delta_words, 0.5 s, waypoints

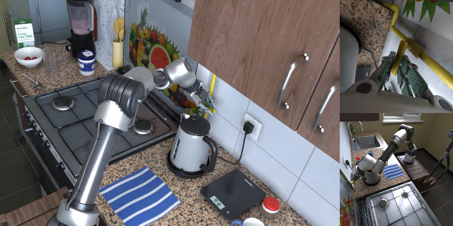R 261 881 1159, 61 78 13, 59 -55 59, 17. Camera 1088, 7 62 78, 99 -11 0

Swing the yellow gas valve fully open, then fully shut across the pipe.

R right 4 down 20 tipaway 3 cw 11 tipleft 1 close 2
